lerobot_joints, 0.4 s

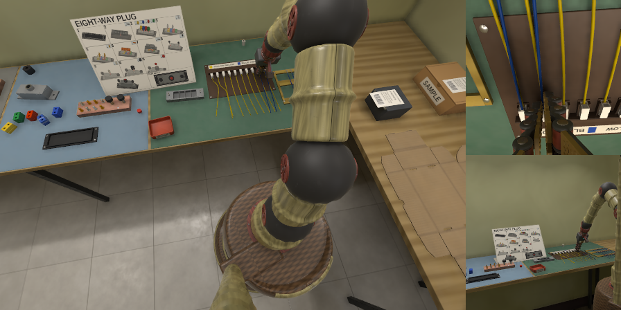R joints 29 11 37 86 15 19 -23, 645 -316 31, 44 -15 -88, 33 94 0, 1. Torso joints 29. Base. Camera 29 160 737, 37 -20 -91, -47 -88 0
{"j1.pos": 29.1, "j2.pos": 10.8, "j3.pos": 37.0, "j4.pos": 86.4, "j5.pos": 15.2, "j6.pos": 18.8, "j7.pos": -23.1, "grip.pos": 1, "t1.pos": 29.1, "forward.pos": 0.0, "left.pos": 0.0, "turn_left.pos": 0.0}

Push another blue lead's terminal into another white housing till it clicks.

{"j1.pos": 29.0, "j2.pos": 11.4, "j3.pos": 37.5, "j4.pos": 85.0, "j5.pos": 17.6, "j6.pos": 17.2, "j7.pos": -25.1, "grip.pos": 0, "t1.pos": 29.1, "forward.pos": 0.0, "left.pos": 0.0, "turn_left.pos": 0.0}
